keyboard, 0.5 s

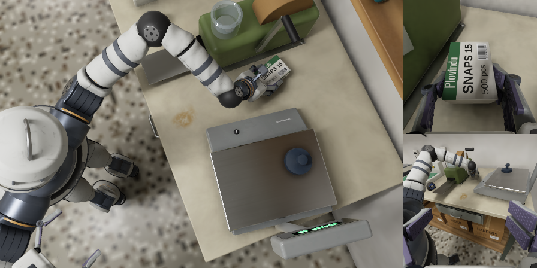R -283 835 -65, 64 35 68, 69 12 -71, 120. L 218 1067 404, 59 64 49, 64 0 -77, 69. Camera 1958, 0 98 20, 100 0 0

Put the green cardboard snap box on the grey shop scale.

L> a4 r39 s1 x13
